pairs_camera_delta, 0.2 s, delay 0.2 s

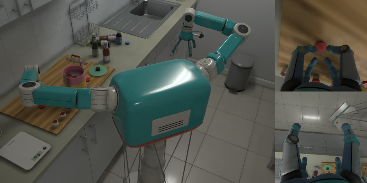R 281 -260 1631, -2 75 66, -92 24 -30, 126, tips 0 -73 123, 72 0 123, 0 72 123, -72 0 123. L -577 51 1600, -3 76 65, -72 -46 51, 36, tips 0 27 121, 23 0 121, 0 -23 121, -22 0 121. Base. Camera 1167, 2 -75 -66

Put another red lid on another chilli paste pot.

R: position x=+0 y=+0 z=+0 index index_x=+0 index_y=+0 index_z=+0 ring ring_x=+0 ring_y=+0 ring_z=+0 | L: position x=+0 y=+0 z=+0 grip=+13 thumb thumb_x=+0 thumb_y=+4 thumb_z=+2 index index_x=+9 index_y=+0 index_z=+2 middle middle_x=+0 middle_y=-9 middle_z=+2 ring ring_x=-9 ring_y=+0 ring_z=+2 | base forward=+0 left=+0 turn_left=+0.0
